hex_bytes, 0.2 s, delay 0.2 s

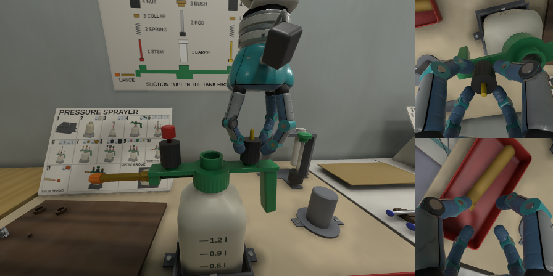R 332 210 106, -46 89 4, 10 1 100, 43, tips 0 -29 123, 28 0 123, 0 28 123, -28 0 123. L 68 72 211, -1 100 0, -80 -1 -59, 37, tips 0 25 124, 25 0 123, 0 -25 123, -25 0 123. Base. Head 2 17. Camera 318, 0 30 96, 100 0 0

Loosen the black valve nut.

800800800800800800A7F800800800800800800800800800800800800800800800800801809B9F8007EA7FA7E68007FF8008158018168007F9800800800800800
